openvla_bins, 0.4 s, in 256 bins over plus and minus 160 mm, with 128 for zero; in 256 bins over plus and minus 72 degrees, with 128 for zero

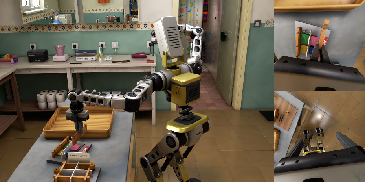R 164 -290 2091, 3 94 35, 75 -25 61, 110. L -307 215 1478, 3 93 36, 97 7 -25, 8. Base. Camera 831, -3 -94 -35

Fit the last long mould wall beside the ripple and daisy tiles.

128 128 128 128 128 128 255 121 166 106 128 130 128 15 128 128 128
